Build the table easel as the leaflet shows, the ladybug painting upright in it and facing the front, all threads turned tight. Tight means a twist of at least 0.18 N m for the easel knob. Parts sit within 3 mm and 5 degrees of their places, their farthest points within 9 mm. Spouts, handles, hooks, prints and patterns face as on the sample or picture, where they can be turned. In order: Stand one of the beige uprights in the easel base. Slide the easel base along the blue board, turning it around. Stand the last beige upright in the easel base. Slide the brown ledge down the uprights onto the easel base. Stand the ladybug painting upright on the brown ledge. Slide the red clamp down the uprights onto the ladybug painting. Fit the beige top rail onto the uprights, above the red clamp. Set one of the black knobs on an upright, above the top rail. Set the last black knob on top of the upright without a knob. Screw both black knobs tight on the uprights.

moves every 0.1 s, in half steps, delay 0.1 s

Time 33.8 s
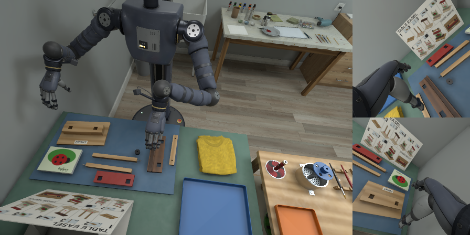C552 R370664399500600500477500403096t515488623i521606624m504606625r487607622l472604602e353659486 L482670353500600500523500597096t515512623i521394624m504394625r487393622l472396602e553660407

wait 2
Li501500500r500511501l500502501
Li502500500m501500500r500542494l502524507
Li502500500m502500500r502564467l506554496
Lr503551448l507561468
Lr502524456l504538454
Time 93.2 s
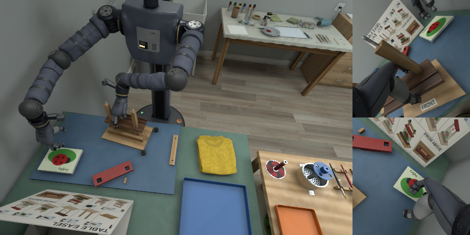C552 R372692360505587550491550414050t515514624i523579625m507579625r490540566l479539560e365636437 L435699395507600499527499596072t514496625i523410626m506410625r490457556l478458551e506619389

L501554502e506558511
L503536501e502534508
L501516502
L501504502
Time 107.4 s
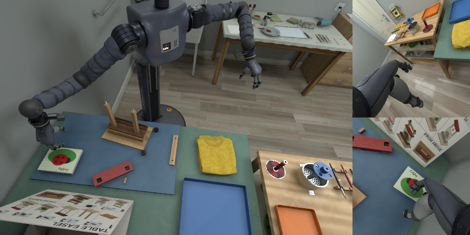C552 R372691360505587550491550414050t515514624i523579625m507579625r490540566l479539560e384661431 L619670452500600500437500578092t515507624i524400625m506399625r490460566l479461560e609610552

R482500521 B514500500
R482500521 B514500500
R482500521 B514500499
R484500520 B513500499
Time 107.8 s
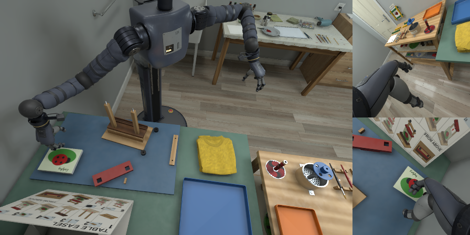C552 R372691360505587550491550414050t515514624i523579625m507579625r490540566l479539560e388661430 L623670447500600500437500577092t515507624i524400625m506399625r490460566l479461560e613610547

R486500517 B511500500
R489500513 B509500500
R491500509 B506500500
R497500506
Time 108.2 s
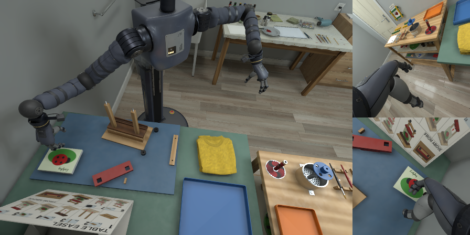C552 R372691360505587550491550414050t515514624i523579625m507579625r490540566l479539560e390661429 L626671444500600500437500578092t515507624i524400625m506399625r490460566l479461560e616610543

R499500503
hold
hold
hold
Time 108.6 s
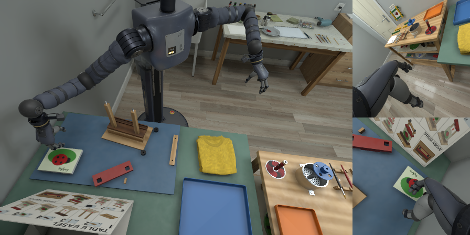C552 R372691361505587550491550414050t515514624i523579625m507579625r490540566l479539560e391661429 L626670444500600500437500578092t515507624i524400625m506399625r490460566l479461560e617610543

R491504471
R480510442
R474518423
R472528415
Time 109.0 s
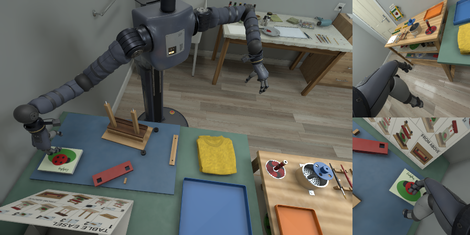C552 R369693353505587550491550414050t515514624i523579625m507579625r490540566l479539560e390659424 L626670444500600500437500577092t515507624i524400625m506399625r490460566l479461560e617610543

R471536413
R474542418
R479548436498498501500
R485548456
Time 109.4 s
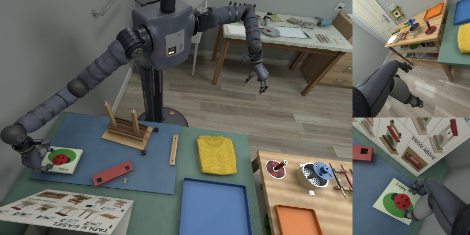C552 R363702334505586550492551414050t515514624i523579625m507579625r490540566l479539560e392651402 L626670443500600500437500577092t515507624i524400625m506399625r490460566l479461560e617610543

R492532477
R498512492
hold
hold
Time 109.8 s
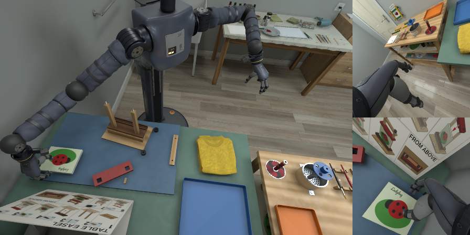C552 R362707331505586550492550414050t515514624i523579625m507579625r490540566l479539560e393649398 L626670443500600500437500577092t515507624i524400625m506399625r490460566l479461560e617610543

R500526504
R500550504500502500500
R501554506
R499542503
